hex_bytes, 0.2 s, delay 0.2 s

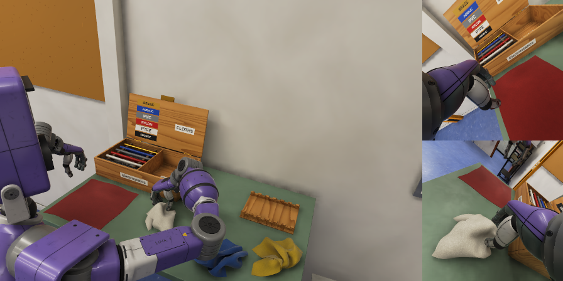R -139 747 885, 0 100 0, -92 0 39, 31, tips 15 24 124, 21 70 126, 4 70 125, -12 70 121. L -483 657 960, 0 100 0, -39 0 -92, 37, tips 15 -21 124, 21 -73 125, 4 -73 125, -13 -74 122. Base. Camera 787, 3 46 89, 100 -6 0

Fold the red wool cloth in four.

7FD7FD751800800800ACD8008008008008008008008008008008008008008008008008008009BA800800800800800800800800800800800800800800800
